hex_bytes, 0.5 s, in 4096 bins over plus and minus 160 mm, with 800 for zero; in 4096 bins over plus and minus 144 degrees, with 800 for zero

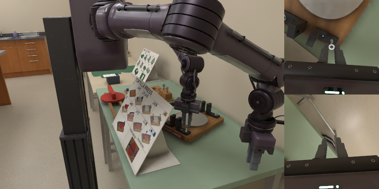R 321 428 505, -1 100 0, -19 0 -98, 22. L 196 489 850, 0 100 0, 88 0 -47, 14. Base. Camera 1396, -1 37 93, 100 2 0

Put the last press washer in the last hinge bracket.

800800800800800800CC582E7FD894800800800EA1800800800
